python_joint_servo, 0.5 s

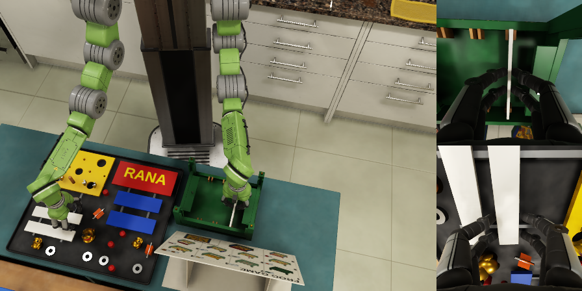R joints 21 15 36 36 147 105 -41, 547 -378 19, 0 0 -100, -97 23 0, 42, tips 18 -29 146, 18 29 146, -18 29 146, -18 -29 146. L joints 2 -6 53 48 140 118 33, 516 214 51, -2 0 -100, 25 97 0, 5, tips 18 10 147, 18 -10 147, -18 -10 147, -18 10 147. Torso joints 759. Base. Camera 1058 139 1363, -51 1 -86, 3 100 0
right.servo_j([0.369, 0.254, 0.631, 0.635, 2.559, 1.838, -0.715])
right.gripper.move(0.042)
right.move_thumb(0.018, -0.029, 0.146)
right.move_index(0.018, 0.029, 0.146)
right.move_middle(-0.018, 0.029, 0.146)
right.move_ring(-0.018, -0.029, 0.146)
left.servo_j([0.037, -0.106, 0.933, 0.838, 2.441, 2.067, 0.584])
left.gripper.move(0.005)
left.move_thumb(0.018, 0.010, 0.147)
left.move_index(0.018, -0.010, 0.147)
left.move_middle(-0.018, -0.010, 0.147)
left.move_ring(-0.018, 0.010, 0.147)
torso.move(0.759)
base.move(0.000, 0.000, 0.000)

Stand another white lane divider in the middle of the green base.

right.servo_j([0.369, 0.247, 0.634, 0.641, 2.560, 1.836, -0.715])
right.move_thumb(0.018, -0.028, 0.146)
left.servo_j([0.037, -0.151, 1.100, 0.843, 2.318, 2.270, 0.460])
left.gripper.move(0.014)
left.move_thumb(0.018, 0.015, 0.147)
left.move_index(0.018, -0.015, 0.146)
left.move_middle(-0.018, -0.015, 0.147)
left.move_ring(-0.018, 0.015, 0.146)
